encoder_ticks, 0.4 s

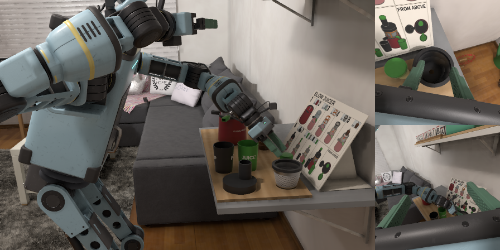R joints 100 112 -49 136 -11 34 -55, 330 -274 1316, 54 84 -7, 84 -54 8, 110. L joints 95 12 -95 79 -141 48 57, 631 -46 881, 61 -34 -71, -49 -87 0, 50. Torso joints 451. Base. Camera 286 -1223 1356, 2 95 -30, 100 -4 -4
3189,3318,1489,3598,1925,2435,1425,110,3132,2190,971,2947,448,2597,2691,50,451,0,0,2048

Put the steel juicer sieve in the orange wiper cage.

3189,3317,1488,3598,1925,2435,1425,110,3121,2169,971,2893,454,2566,2670,50,451,0,0,2048
